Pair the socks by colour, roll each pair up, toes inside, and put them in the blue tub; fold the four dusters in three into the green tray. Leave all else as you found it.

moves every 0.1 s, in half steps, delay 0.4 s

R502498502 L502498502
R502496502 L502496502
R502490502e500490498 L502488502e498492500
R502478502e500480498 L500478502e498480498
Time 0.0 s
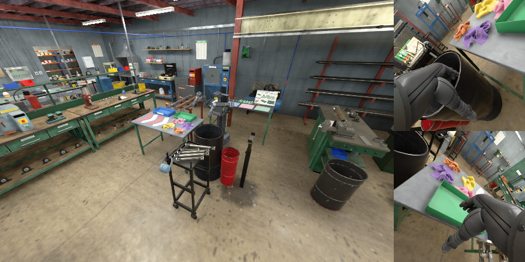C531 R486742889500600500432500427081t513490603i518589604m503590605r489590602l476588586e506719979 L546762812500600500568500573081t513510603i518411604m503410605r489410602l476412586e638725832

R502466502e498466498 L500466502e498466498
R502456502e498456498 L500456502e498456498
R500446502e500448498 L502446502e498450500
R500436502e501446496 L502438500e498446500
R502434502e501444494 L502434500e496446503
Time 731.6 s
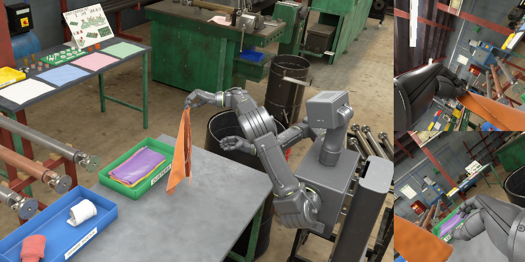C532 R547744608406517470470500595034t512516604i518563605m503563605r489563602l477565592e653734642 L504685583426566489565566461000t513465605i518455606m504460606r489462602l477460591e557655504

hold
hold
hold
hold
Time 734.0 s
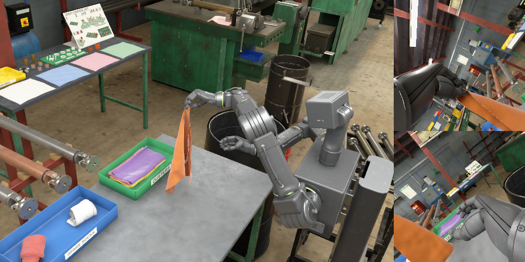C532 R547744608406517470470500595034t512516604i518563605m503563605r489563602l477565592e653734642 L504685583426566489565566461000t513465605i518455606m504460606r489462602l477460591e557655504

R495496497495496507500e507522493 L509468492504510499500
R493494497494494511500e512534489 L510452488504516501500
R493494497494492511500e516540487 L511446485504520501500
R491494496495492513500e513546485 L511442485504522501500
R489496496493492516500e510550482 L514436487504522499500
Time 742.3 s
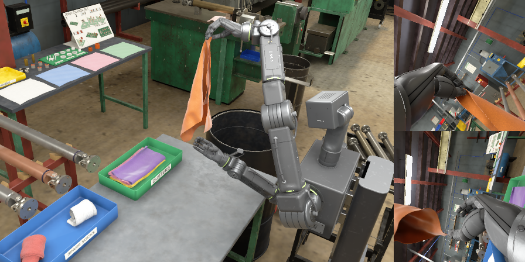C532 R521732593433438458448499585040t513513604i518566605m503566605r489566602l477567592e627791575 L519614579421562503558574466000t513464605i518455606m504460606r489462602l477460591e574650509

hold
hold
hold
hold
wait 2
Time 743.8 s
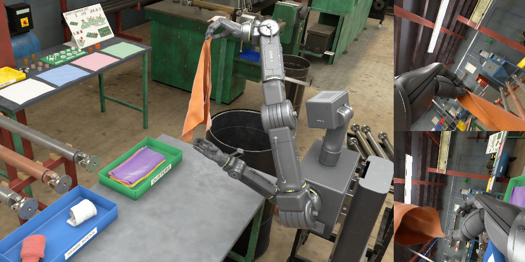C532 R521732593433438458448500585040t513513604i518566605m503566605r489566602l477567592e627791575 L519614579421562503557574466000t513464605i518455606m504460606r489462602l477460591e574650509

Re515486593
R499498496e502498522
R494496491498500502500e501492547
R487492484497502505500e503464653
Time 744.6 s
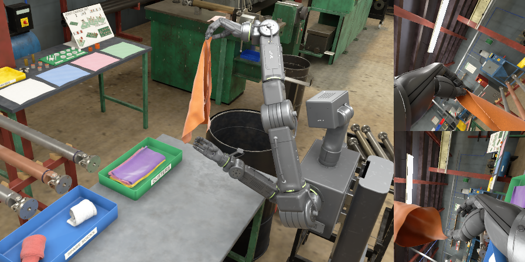C532 R521731592435437457446498584040t513513604i518566605m503566605r489566602l477567592e627790576 L519614579421562503557575466000t513464605i518455606m504460606r489462602l477460591e573650509

R464484475493502504500e455482499
R469474470493500507500e454488483
R472472473e457488478
R473470477
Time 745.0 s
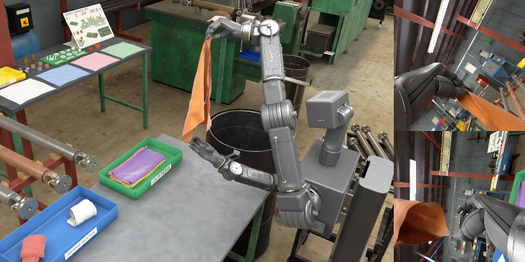C532 R516729589437433461448499585040t513513604i518566605m503566605r489566602l477567592e624784595 L519614579421562503557574466000t513464605i518455606m504460606r489462602l477460591e573650509

R474468481e464482493
R476470482e465478507
R481472486
R483476489
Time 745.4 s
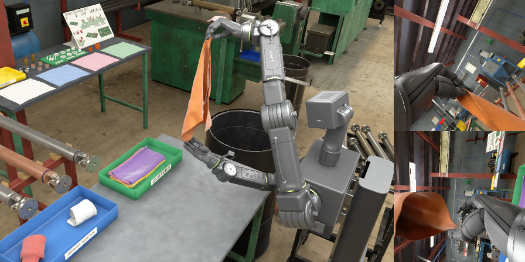C532 R510725584439429464448501586040t513513604i518566605m503566605r489566602l477567592e615781593 L519614579421562503557575466000t513464605i518455606m504460606r489462602l477460591e574650509

R490482492
hold
hold
hold
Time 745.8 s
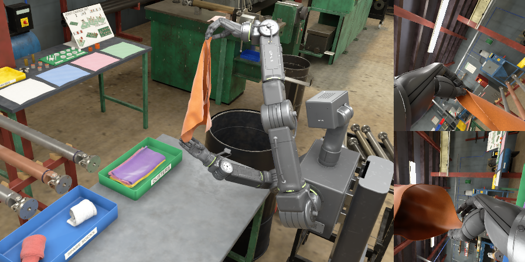C532 R506720582439429464448501586040t513513604i518566605m503566605r489566602l477567592e611779593 L519614579422562503558574466000t513464605i518455606m504460606r489462602l477460591e574650509

hold
hold
hold
hold
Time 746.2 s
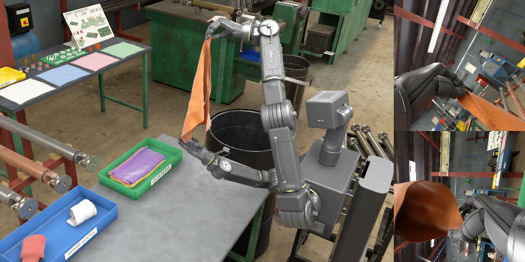C532 R505719581439429464448501586040t513513604i518566605m503566605r489566602l477567592e609778593 L519614579421562503558574466000t513464605i518455606m504460606r489462602l477460591e574650509

hold
hold
hold
hold
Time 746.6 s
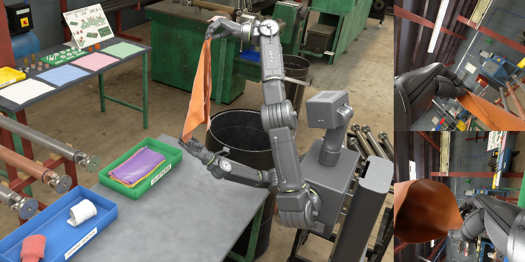C532 R505719581439429464448501586040t513513604i518566605m503566605r489566602l477567592e609778593 L519614579421562503558574466000t513464605i518455606m504460606r489462602l477460591e574650509

Rt500505500i500495500m500496500r500495500l500495500
Rm500495500
Rt500505500i500495500m500495500r500495500l500495500
Rt500504500i500495500m500495500r500495500l500495500
Rt500504500i500495500m500495500r500495500l500495500
Rt500504500i500495500m500495500r500495500l500495500
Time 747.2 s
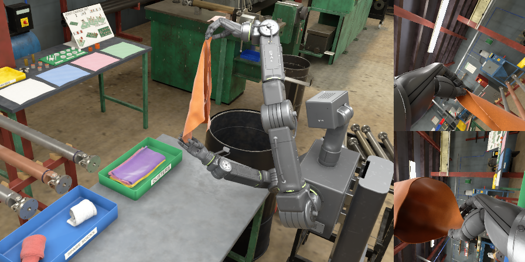C532 R505719581439429464448501586036t513515604i518563605m503564605r489563602l477565592e609778593 L519614579422562503558574466000t513464605i518455606m504460606r489462602l477460591e574650509

Rt500504500i500495500m500495500r500494500l500495500
Rt500504500i500495500m500495500r500494500l500495500
Rt500504500i500495500m500495500r500494500l500495500
Rt500504500i500495500m500495500r500494500l501495500
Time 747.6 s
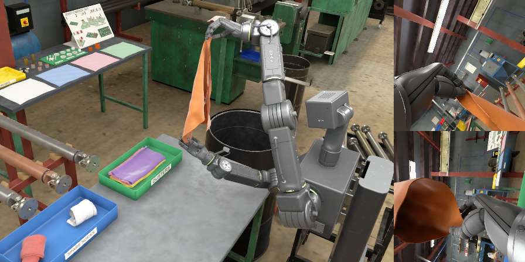C532 R505719581439429464448501586024t513520604i518557605m503557605r489557602l476559592e609778593 L519614579421562503558574466000t513464605i518455606m504460606r489462602l477460591e574650509

Rt500504500i500495500m500495500r500494500l501495500
Rt500505500i500494500m500495500r500494500l500495500
Rt499505500i500494500m500495500r500495500l500495500
Rt499505500i500495500m500495500l500495500
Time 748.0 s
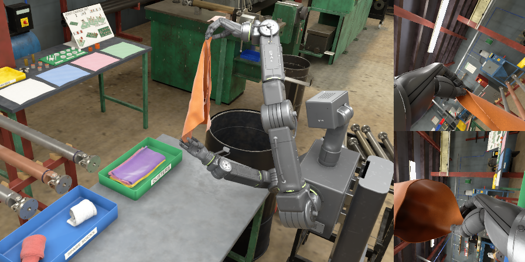C532 R505719581439429464448501586014t513525604i518551605m503551605r489550602l476552592e609778593 L519614579421562503558574466000t513464605i518455606m504460606r489462602l477460591e574650509

Rt500505500i500494499m500495500r500495500l500495500
Rt500505500i500494498m500494500l500495500
Rt500507499m500494499l500496500
Rt500507498m500497498
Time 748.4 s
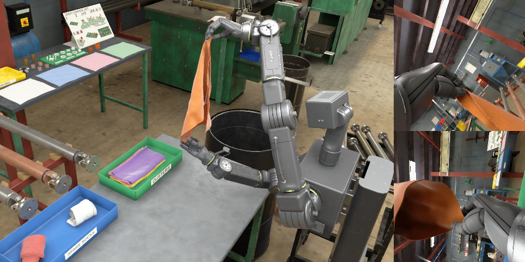C532 R505719581439429464448501586002t513530605i518544606m503545605r489543603l477546592e609778593 L519614579422562503558574466000t513464605i518455606m504460606r489462602l477460591e574650509

Rt501514495i498492497m501495497
Rt502520492i498489495m501494496
Rt502521492i498488495m501493496
hold
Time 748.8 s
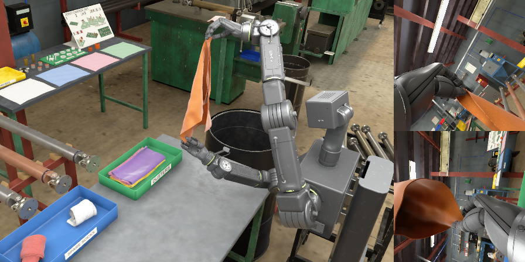C532 R505719581439429464448501586000t513530606i519543606m503542607r489539603l476540592e609778593 L519614579422562503558574466000t513464605i518455606m504460606r489462602l477460591e574650509

hold
hold
hold
hold
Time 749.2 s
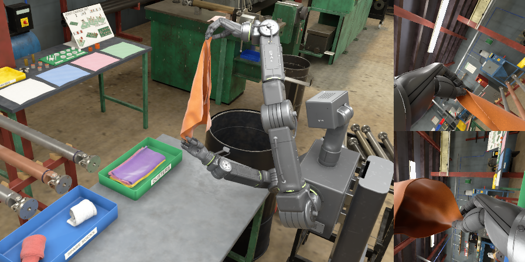C532 R505719581439429464448501586000t513533605i520542605m503541605r489539603l476540592e609778593 L519614579422562503558574466000t513464605i518455606m504460606r489462602l477460591e574650509

hold
hold
hold
hold
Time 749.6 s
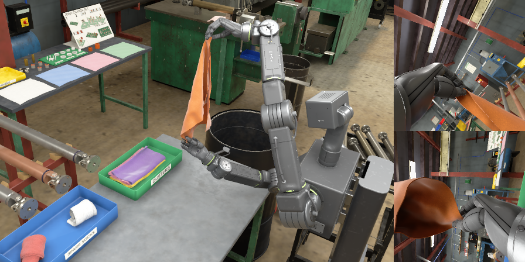C532 R505719581439429464448501586000t513533605i520542605m503541605r489539603l476540592e609778593 L519614579422562503558574466000t513464605i518455606m504460606r489462602l477460591e574650509

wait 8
R506496507505498495500e506492527 L491504484502504498500
R509496513510494490500e513484552 L479510468503506495500
R512496518515492483500e520480567 L470514455507510493500
R512496518516490480500e524476569 L467518450509510492500
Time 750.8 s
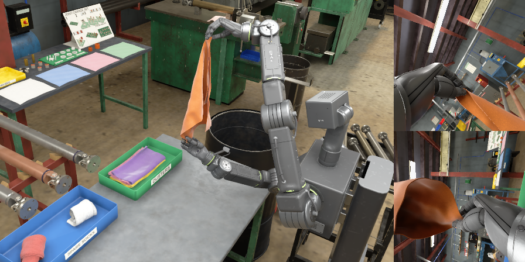C532 R505719581439429464448501586000t513533605i520542605m503541605r489539603l476540592e609778593 L519614579421562503558574466000t513464605i518455606m504460606r489462602l477460591e574650509

R514494520516490480500 L465518448509512492500
R515492521518490480500 L464520446508512490500
R515492521518488478500 L462522446508512490500
R515492521519488476500 L462524446508512490500
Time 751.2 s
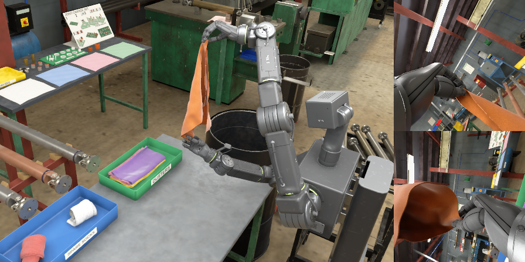C532 R506719583436436458446500584000t513533605i520542605m503541605r489539603l476540592e611776599 L516616574423564507558574466000t513464605i518455606m504460606r489462602l477460591e569648502

R515492523519488476500 L463524448508514490500
R515490523521488473500 L462526446508514490500
R515490523523486473500 L463528448508514488500
R515488523523486473500 L461532449510514488500
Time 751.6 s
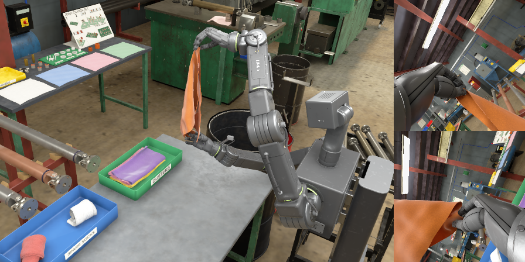C532 R508718587432449448440498580000t513533605i520542606m503541605r489539603l476540592e615770613 L509620566427567516559573465000t513464605i518455606m504460606r489462602l477460591e561648488

R515490525525486474500e531376571 L462534453510514488500
R515488525526486476500e531364563 L462536455510514490500
R518488527530484479500e533366550 L464538454510512490500
R519486531533482483500e534382536 L464540454512510489500
